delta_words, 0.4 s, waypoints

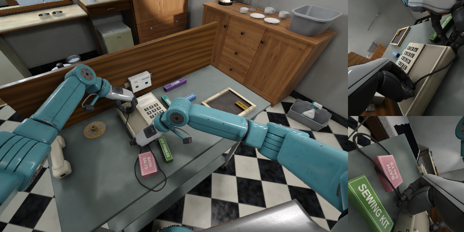R -108 525 314, -19 92 36, -89 0 -46, 10, tips 22 40 124, 22 56 125, 4 74 125. L -197 491 450, -4 99 13, -95 0 -32, 10, tips 13 -32 125, 22 -57 125, 6 -59 126. Base. Camera 554, 0 76 65, 100 0 0

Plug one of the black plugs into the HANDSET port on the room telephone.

R left 2 away 2 tipaway 1 ccw 4 close 10t492509497i498492497m500499500 L left 6 down 19 near 5 tipnear 2 tipleft 1 close 10t505476492i500509497m500510496 B500500500
